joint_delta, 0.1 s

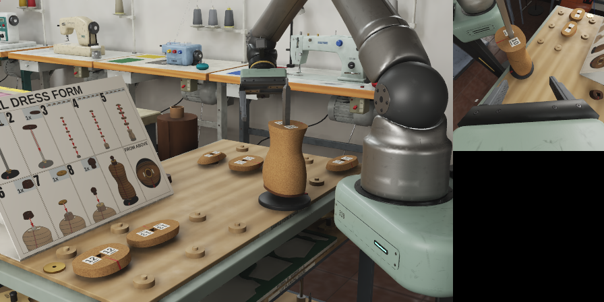R joints 88 47 7 81 11 94 19, 142 -454 180, 17 69 -70, 97 -25 -1, 88. Torso joints 570. Base. Camera 580 881 492, -24 -93 -27, -97 25 -1

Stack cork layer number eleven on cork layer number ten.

R518565483418561493557500 B500500500
